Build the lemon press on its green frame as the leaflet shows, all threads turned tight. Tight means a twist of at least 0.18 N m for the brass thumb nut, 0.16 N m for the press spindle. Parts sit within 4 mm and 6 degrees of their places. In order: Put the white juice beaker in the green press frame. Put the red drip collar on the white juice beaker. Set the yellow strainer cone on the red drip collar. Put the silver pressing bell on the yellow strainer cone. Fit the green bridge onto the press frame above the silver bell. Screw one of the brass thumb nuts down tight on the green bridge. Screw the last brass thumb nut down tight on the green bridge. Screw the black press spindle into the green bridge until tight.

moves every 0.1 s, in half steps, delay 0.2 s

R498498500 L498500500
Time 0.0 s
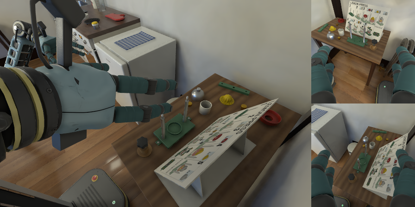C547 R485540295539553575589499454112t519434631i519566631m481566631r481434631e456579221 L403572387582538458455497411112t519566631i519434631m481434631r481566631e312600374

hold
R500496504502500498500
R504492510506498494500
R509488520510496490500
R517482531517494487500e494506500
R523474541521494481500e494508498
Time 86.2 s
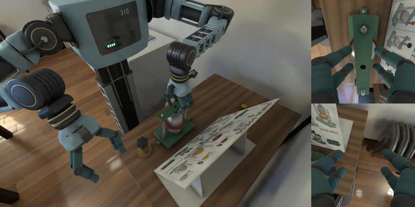C547 R459592286539586468438500422070t519457631i519542631m481543631r481458631e363558314 L513612349500600500563500422038t519527631i519473631m481473631r481527631e558556411

L508430512500494500500
L519428529500480500500
L532444543500466500500
L542468558502456500500
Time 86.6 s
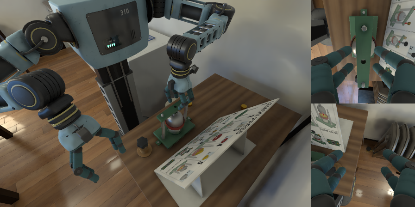C547 R459592286539586468438500422070t519457631i519542631m481543631r481458631e363558314 L514606349500600500564500423038t519527631i519473631m481473631r481527631e559554411

L546490564502452500500
L546508566502450500500
L544522566502450500500
L542534568502450500500
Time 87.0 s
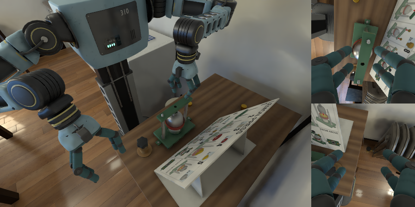C547 R459592286539586468438500422070t519457631i519542631m481543631r481458631e363558314 L520599357500600499578500438038t519527631i519473631m481473631r481527631e563551420

L539544569502450500500m500499500
L535556569500450498500
L533568571500450498500t500501500i500499500r500501500
L531582571500450500500
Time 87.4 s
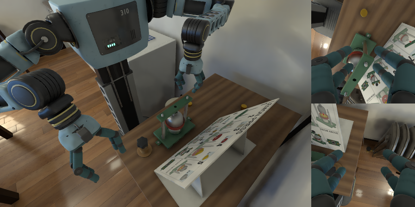C547 R459592286539586468438500422070t519457631i519542631m481543631r481458631e363558314 L527603367500600500593500463038t519527631i519473631m481473631r481527631e565552434

L529592571502450500500e491512578
L526602563502456500500e490514566
L522606553500464500500e488514548
L515592537500476500500e489520526
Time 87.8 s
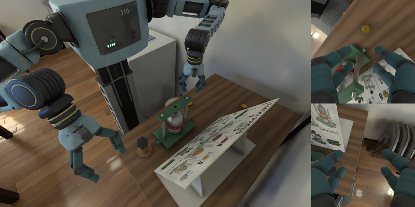C547 R459592286539586468438500422070t519457631i519542631m481543631r481458631e363558314 L532616379500600500600500491039t519528631i519472631m481473631r481528631e565555448

L507572522
L502542510500494498500
L500520504
hold
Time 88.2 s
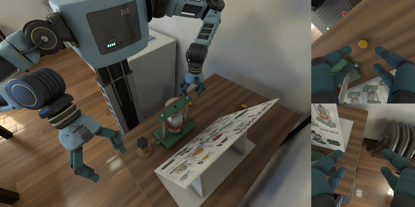C547 R459592286539586468438500422070t519457631i519542631m481543631r481458631e363558314 L535632385499600500600500507040t519528631i519472631m481473631r481528631e563558454

hold
hold
hold
hold
hold
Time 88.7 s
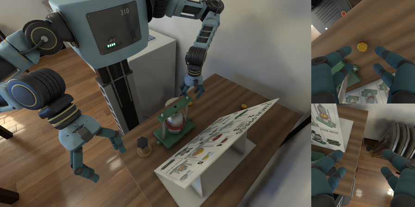C547 R459592286539586468438500422070t519457631i519542631m481543631r481458631e363558314 L535634386500600500600500508040t519528631i519472631m481472631r481528631e563559454

L498500500
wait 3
L498504502i500501500m500501500r500499500
L498510502t500494499i500511498m500511498r500490498
L498520502t500496500i500505500m500505500r500495500
L498530502t500496500i500505500m500505500r500495500
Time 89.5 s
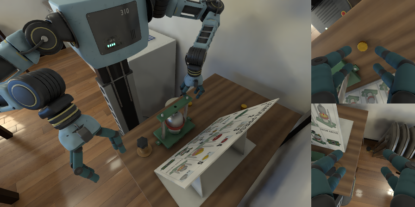C547 R459592286539586468438500422070t519457631i519542631m481543631r481458631e363558314 L535635385500600500600500508039t519528631i519472631m481473631r481527631e563559454

L500538502t500496501i500503501m500502501r500497501
L500542502i500504500m500504500r500496500
L498542502498500502500t500496500m500503500r500497500
L498544502t500493498i500512497m500512497r500489497
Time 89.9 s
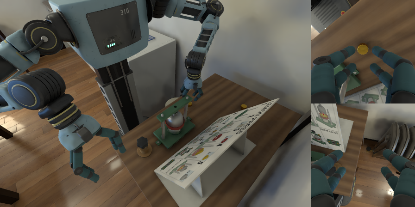C547 R459592286539586468438500422070t519457631i519542631m481543631r481458631e363558314 L535640385500600501600500508026t519522631i519479631m481479631r481521631e563561453

L498542504t500486495i500521492m500521492r500479492
L500538502t500499500i500499500m500499500r500501500
L498530502t500504502
L498522502
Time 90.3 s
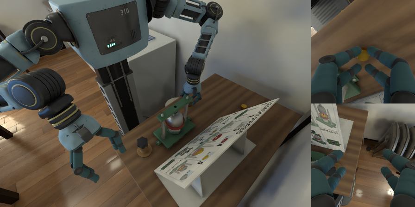C547 R459592286539586468438500422070t519457631i519542631m481543631r481458631e363558314 L535647386499600500600501508002t519512628i519493627m481493627r481507627e562563452

L498512502i500494502m500494502
Lr500502501
hold
Lt500495500i500504500m500505500r500496501
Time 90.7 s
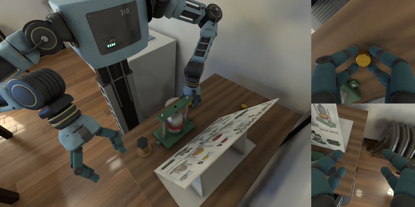C547 R459592286539586468438500422070t519457631i519542631m481543631r481458631e363558314 L535651386499600500600501508019t519518631i519483631m481483631r481517630e561565451

Li500505500
Lt500495500i500505500m500505500r500495500
Lt500495500i500505500m500505500r500494500
Lt500495500i500505500m500505500r500494500
Lt500495500i500505500m500505500r500495500
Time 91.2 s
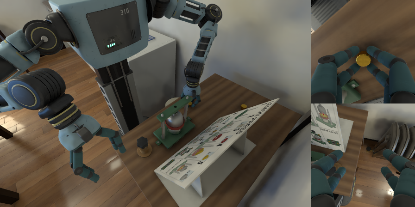C547 R459592286539586468438500422070t519457631i519542631m481543631r481458631e363558314 L535651386499600500600501508011t519513631i519486631m481487631r481514631e561565451

Lt500494500i500505500m500505500r500494500
Li500505500m500505500r500494500
Lt500494497i500509496m500509496r500490496
Lt500481489i500527484m500527484r500473483
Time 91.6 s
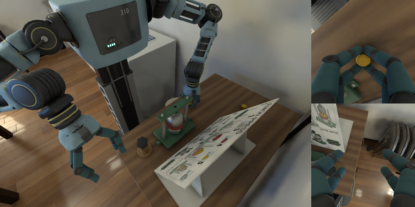C547 R459592286539586468438500422070t519457631i519542631m481543631r481458631e363558314 L535651385499600500600501508000t519507631i519491631m481491631r481509632e561565451

Lt500472480i500540468m500540468r500460467
Lt499470478i500542463m500542463r500458462
hold
hold
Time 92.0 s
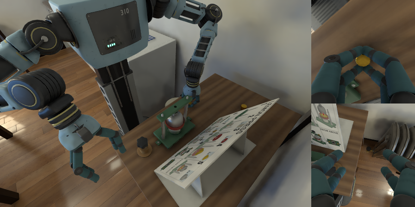C547 R459592286539586468438500422070t519457631i519542631m481543631r481458631e363558314 L535651386499600500600501508000t519504630i519494631m481495630r481505631e561565451

L500492502
L498482502
L492452498500498500500
L480422493500494500500
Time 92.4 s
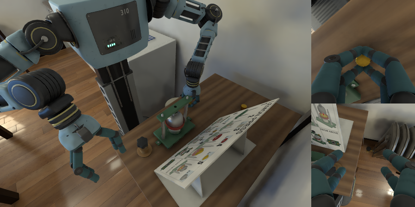C547 R459592286539586468438500422070t519457631i519542631m481543631r481458631e363558314 L535650386499600500600501508000t519503630i519494631m481496630r481505631e561565451

L463398485500490500500e511474486
L447388476500486500500
L433386468500484500500
L425390459502482500500
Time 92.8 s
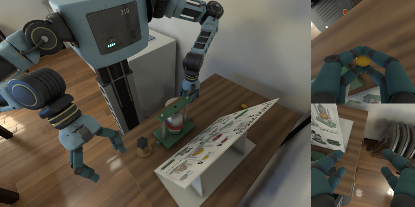C547 R459592286539586468438500422070t519457631i519542631m481543631r481458631e363558314 L531638384499600499599501512000t519503630i519494631m481496630r481505631e562562451

L422396451502482500500
L422400441500482500500
L424406431500482500500
L427410423500482500500e483484371
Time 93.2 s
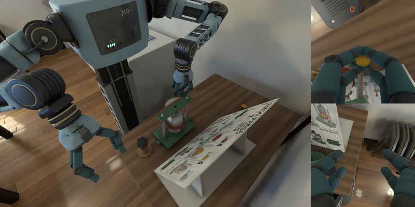C547 R459592286539586468438500422070t519457631i519542631m481543631r481458631e363559314 L520620377500600500598500522000t519503630i519494631m481496630r481505631e564561442

L433418411500484500500
L438424402500486500500
L444432392500486502500
L450440388498488502500
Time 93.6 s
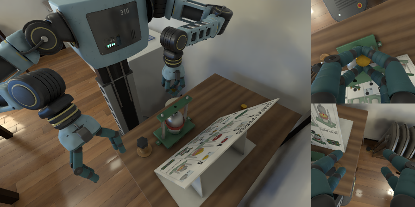C547 R459592286539586468438500422070t519457631i519542631m481543631r481458631e363558314 L508606364500600500595500531000t519503630i519494631m481496630r481505631e562559421

L456454384498488502500
L462468391498490500500
L473490415498492500500
L484508445
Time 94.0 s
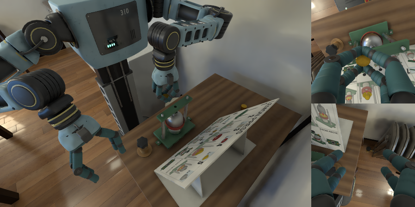C547 R459592286539586468438500422070t519457631i519542631m481543631r481458631e363558314 L500597345500600501592500538000t519503630i519494631m481496630r481505631e553555402

L493514476
hold
L502504500
hold
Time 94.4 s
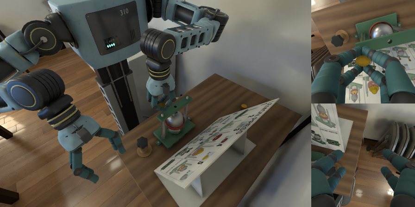C547 R459592286539586468438500422070t519457631i519542631m481543631r481458631e363558314 L497597335500600501591500541000t519503630i519494631m481496630r481505631e546554393

L500500502498500500500
hold
hold
hold
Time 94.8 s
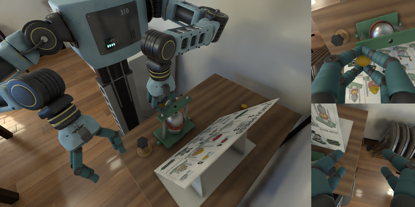C547 R459592286539586468438500422070t519457631i519542631m481543631r481458631e363558314 L497598335500600500591500541000t519503630i519494631m481496630r481505631e546554393

hold
hold
L502500504
hold
hold
L502498504
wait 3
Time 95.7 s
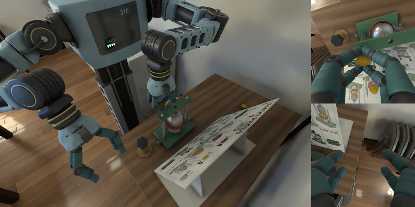C547 R459592286539586468438500422070t519457631i519542631m481543631r481458631e363558314 L497598335500600500591500541000t519503630i519494631m481496630r481505631e546554393

L500504504
L500510504
L500518504
L500524502
L500524502
L500524502
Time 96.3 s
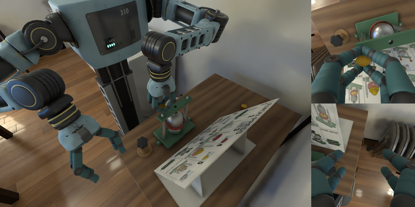C547 R459592286539586468438500422070t519457631i519542631m481543631r481458631e363558314 L497599335500600500591500541000t519503630i519494631m481496630r481505631e547555393

L500520504
L500518504
L500512504
L500508502
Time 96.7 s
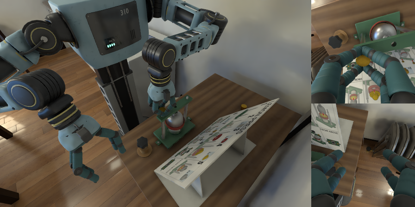C547 R459592286539586468438500422070t519457631i519542631m481543631r481458631e363558314 L497603335500600500591500541000t519503630i519494631m481496630r481505631e546557394

hold
hold
hold
L500500504500544500500
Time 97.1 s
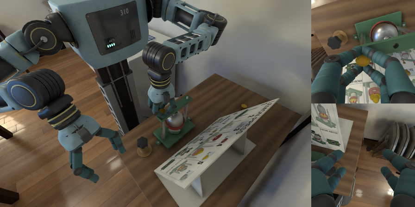C547 R459592286539586468438500422070t519457631i519542631m481543631r481458631e363558314 L497605335500600500591500541000t519503630i519494631m481496630r481505631e546557394

L500500504500590500500t500472480
L500500504500626500500
L500500504500640500500
L500500504500642498500
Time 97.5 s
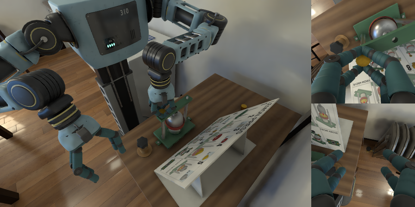C547 R459592286539586468438500422070t519457631i519542631m481543631r481458631e363558314 L497605335500600500599500513000t519503630i519494631m481496630r481505631e546557394

L500500504500644498500
L502500504500644500500
L502500504500644500500
L502500504500644500500
